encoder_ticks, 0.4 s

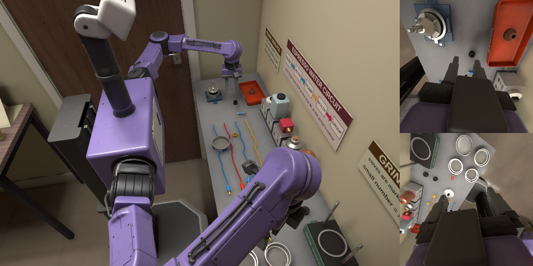R joints 159 75 49 109 -10 -143 138, 399 -381 322, 0 0 -100, -77 -64 0, 94. L joints 103 80 74 104 -56 -105 138, 465 421 101, -1 1 -100, 99 -15 -1, 36. Torso joints 725. Base. Camera 259 -596 888, 1 68 -73, 99 -11 -9
3858,2905,2608,3287,1932,417,3622,94,3216,2958,2894,3231,1413,853,3618,36,725,0,0,2048

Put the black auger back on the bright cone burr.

3859,2906,2608,3287,1932,416,3623,94,3166,2901,2858,3194,1343,973,3584,36,725,0,0,2048
